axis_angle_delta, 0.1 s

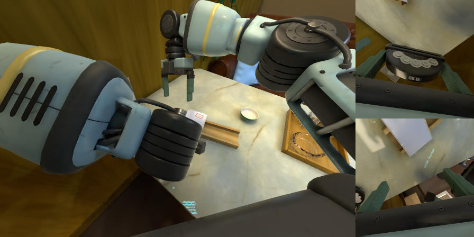R 574 -84 177, -44 7 -90, -75 -57 32, 110. L 443 10 163, 67 15 -73, -63 64 -44, 107. Base. Head -12 49. Camera 225 -16 451, 65 -13 -75, -20 -98 0

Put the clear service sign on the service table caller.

right position: 0.3 -1.2 -0.9; rotation: 0.81 0.04 0.59 2.6
left position: 0.7 0.7 -0.3; rotation: -0.71 0.04 0.70 9.9; gripper: 9.7
base: 0.0 0.0 0.0
